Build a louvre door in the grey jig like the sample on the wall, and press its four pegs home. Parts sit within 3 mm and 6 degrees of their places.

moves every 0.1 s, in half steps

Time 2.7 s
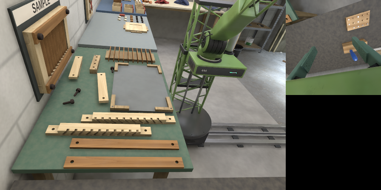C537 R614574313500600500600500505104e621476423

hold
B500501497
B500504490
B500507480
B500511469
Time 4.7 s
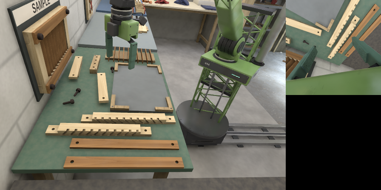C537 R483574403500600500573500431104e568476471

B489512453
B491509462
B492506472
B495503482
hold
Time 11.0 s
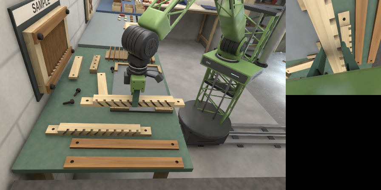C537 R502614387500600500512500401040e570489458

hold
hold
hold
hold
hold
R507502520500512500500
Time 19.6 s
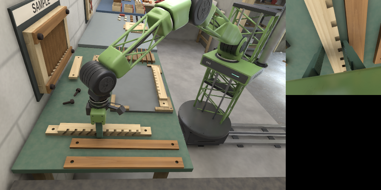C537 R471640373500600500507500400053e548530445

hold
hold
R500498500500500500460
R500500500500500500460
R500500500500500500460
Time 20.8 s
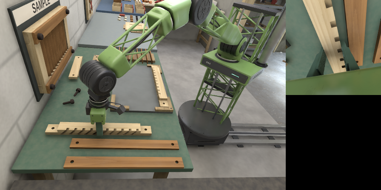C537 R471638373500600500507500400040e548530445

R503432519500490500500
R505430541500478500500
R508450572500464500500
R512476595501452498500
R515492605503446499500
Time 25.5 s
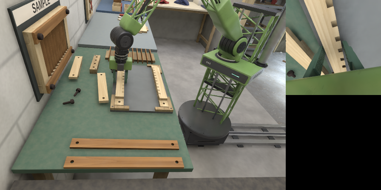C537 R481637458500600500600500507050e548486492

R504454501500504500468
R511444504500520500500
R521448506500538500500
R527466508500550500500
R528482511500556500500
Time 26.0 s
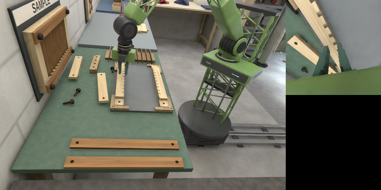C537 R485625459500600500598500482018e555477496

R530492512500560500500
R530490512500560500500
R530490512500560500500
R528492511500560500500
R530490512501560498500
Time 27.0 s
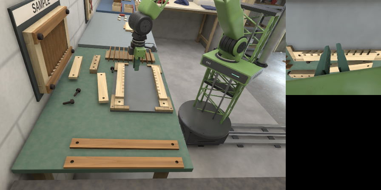C537 R502620465500600500525500403018e566467500

R530492512501558498500
R530492512501560498500
R530490512500560500500
R530490512500560500500
R531492510500560500500
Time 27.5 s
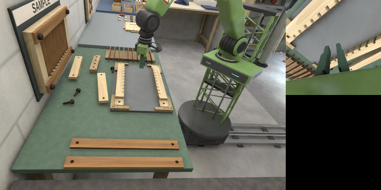C537 R510618469500600500469500405018e571462502

R530492512500560500500
R530490512500560500500
R530490512500558500500
R529492509500556500500
R527492508500552500500
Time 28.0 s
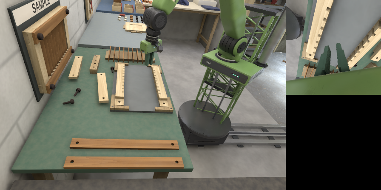C537 R518615472500600500424500435018e576458504

R520494508500542500500
R515496506500530500500
R507498503500516500500
hold
hold
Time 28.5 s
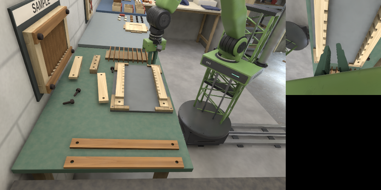C537 R521614473500600500410500455018e579456505

hold
B500500499
B496503491
B490508477
B483513460
B478517446
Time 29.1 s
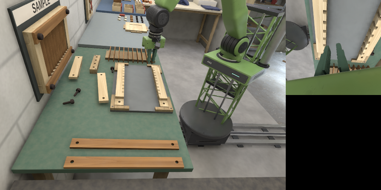C537 R521614483500600500408500461018e580456512

B473519437
B469518433
B469517433
B471515437
B474511447
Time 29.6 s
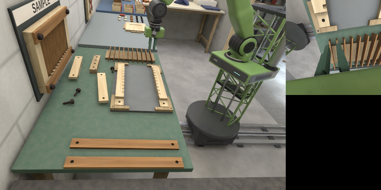C537 R525614526500600500401500485018e589456539

B480507460
B488504475
hold
hold
hold
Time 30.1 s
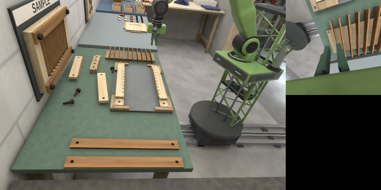C537 R528614541500600500400500493018e593456548

hold
hold
R500520500
R500540500
R498560499
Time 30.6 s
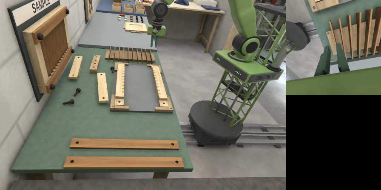C537 R528619541500600500400500493018e590458548

R499570497
R498572499
R498566499500502500500
R500550500
R501534498
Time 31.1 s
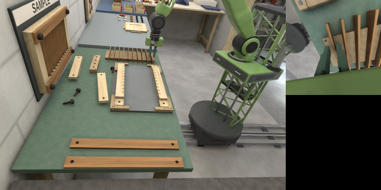C537 R528636540500600500400500494018e577468546

R500516500
hold
hold
R500500500500500500482
hold
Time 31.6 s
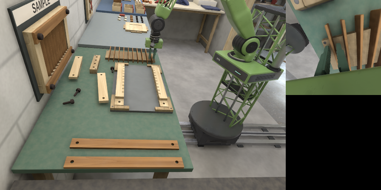C537 R528638540500600500400500494016e576470546

hold
hold
hold
hold
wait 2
R500476500
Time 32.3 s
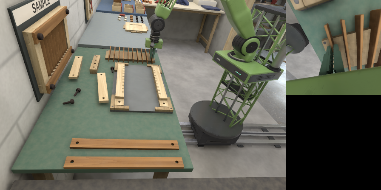C537 R528638540500600500400500493005e576470546

R500450496498502499500
R498432478495508496500
R490432453493518491500
R482450420489532485500
R479474395484542481500
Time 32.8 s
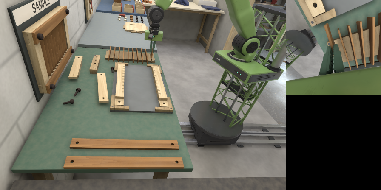C537 R526623530506600495400506507005e584463543

R473488382482546480500
R474486380482546480500
R474486380480546479500
R472492379480548479500
R471494381480548479500
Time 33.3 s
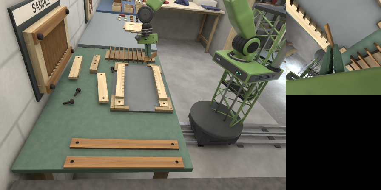C537 R519619498518595474416528545005e578470532

R471494381479548481500
R470500381479548481500
R468502380480548479500
R468506380480546479500
R467508382480548479500
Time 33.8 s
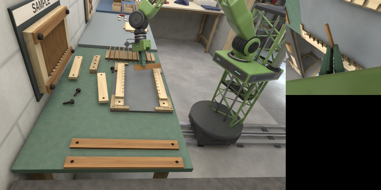C537 R511619466518585450449552569005e572479521

R467510382480548479500
R466512385481548482500
R468514391483544483500
R472518403485540483500
R480530430489528489500
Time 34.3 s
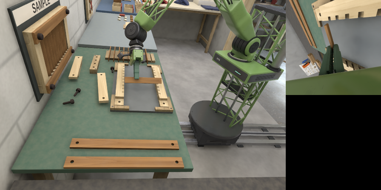C537 R502622436508573432489569572005e567489508

R489538461493514495500
R498528484
R500512496500502500500
hold
R499500502
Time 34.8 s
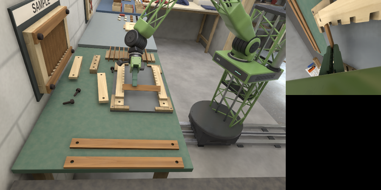C537 R501627431505571429495571571005e565493505

hold
hold
R501508498
R501514498
R501516498
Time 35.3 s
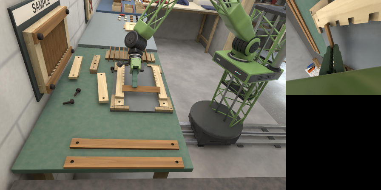C537 R501629430505571430495571571005e565494504

R500514500
R498510499
R497506501
hold
R500506500
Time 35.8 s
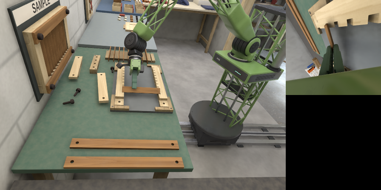C537 R501630430505570429495571570005e564495504

R501510496
R502514490
R501518486
R500520483
R500520483
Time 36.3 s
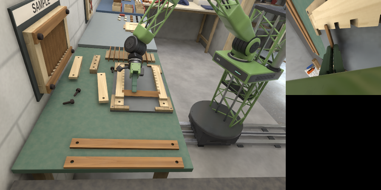C537 R501633427505571429495571570005e563498501

R502518484
R503514488
R501510492
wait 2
R500500500
hold
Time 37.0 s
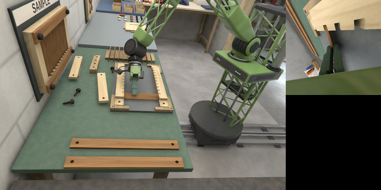C537 R501636424505571430495571571005e562500499

hold
hold
R500500500500500500510
R500500500500500500509
hold
hold
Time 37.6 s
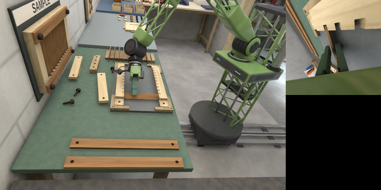C537 R501636424505571430495571571015e563499499

hold
R498486510
R497468525500500500503
R501454548503494503500
R506450567506486507500
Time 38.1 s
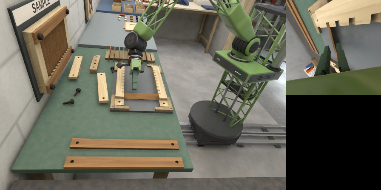C537 R501628432506572431492569571018e564495504

R512464591509474510500
R520486609515462517500
R524500615518454520500
R526500615518452520500
R523502616519454518500
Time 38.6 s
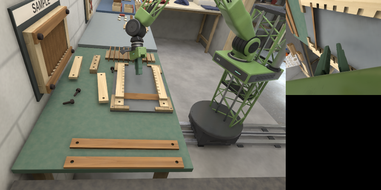C537 R507625461516582446455555570018e567485518

R523502616521454519500
R524500619520452521500
R521502620520452521500
R520502619520452521500
R520500618518452520500
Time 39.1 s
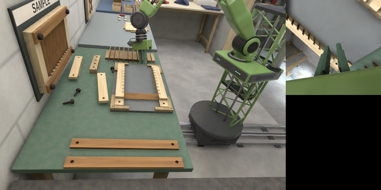C537 R513625493518593468419532550018e572477529

R518500619518452520500
R516500618520452521500
R516500618520454521500
R516498618520454521500
R516498614521454519500
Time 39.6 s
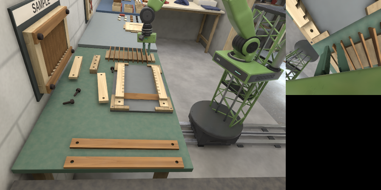C537 R518625525508599490401509514018e578469541

R514500602519458518500
R510512577514468514500
R505524547508480507500
R500522522505490504500
hold
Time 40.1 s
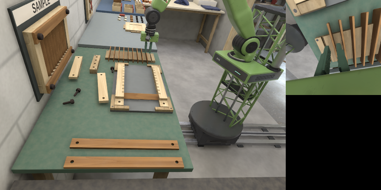C537 R519628540500600500400500493018e580466547

R502500501
hold
R500502500
R500518500
R500540500
R500550500
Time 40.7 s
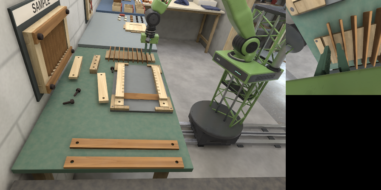C537 R520632540500600500400500493018e577469546

R500542500
R500524500
R500510500
hold
R500500500500502500482
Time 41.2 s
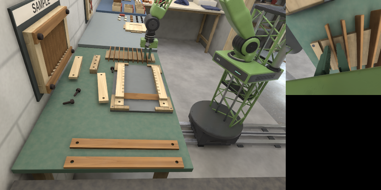C537 R520638540500600500400500493018e573473546

hold
R500498500500500500500
hold
R500500500
hold
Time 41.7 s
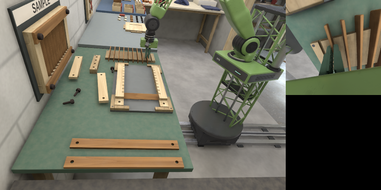C537 R520638540500600500400500494005e573473546

hold
hold
R500478500
R499454497
R498434482497506497500
R495434464494516493500
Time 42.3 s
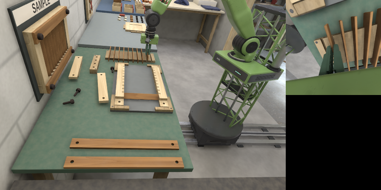C537 R519630538501600499400501495005e578468546

R490450432488530487500
R486472404484540481500
R483486390483546478500
R484484386480548479500
R482486388480548479500
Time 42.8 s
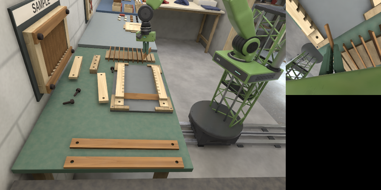C537 R516621514514598483406518530005e578469538

R480490387480548479500
R480494387480548479500
R480496387480548479500
R478498386480548479500
R476502385478548479500
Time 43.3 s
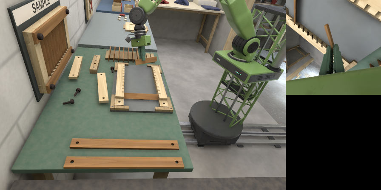C537 R510619483519589459433542561005e573476528

R476506387478550479500
R475508389480550479500
R476510387480548479500
R474510391482548480500
R476516398483544483500
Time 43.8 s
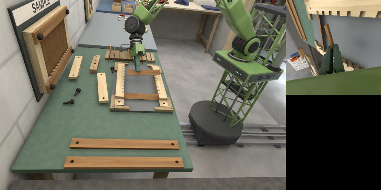C537 R503620452512577437475564573005e568485517

R479520412484538485500
R486530438489526489500
R494536465495514496500
R499524487498504499500
R499510497
